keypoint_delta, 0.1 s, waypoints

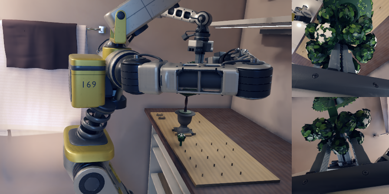R 259 121 1054, -37 25 89, -93 -3 -38, 45. L 241 134 1101, 0 100 -1, 81 0 59, 4. Base. Camera 1255, 1 25 97, 100 -6 0

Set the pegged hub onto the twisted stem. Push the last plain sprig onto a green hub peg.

R500502500496500498504500502 L500499500497501496504501502 B500500500
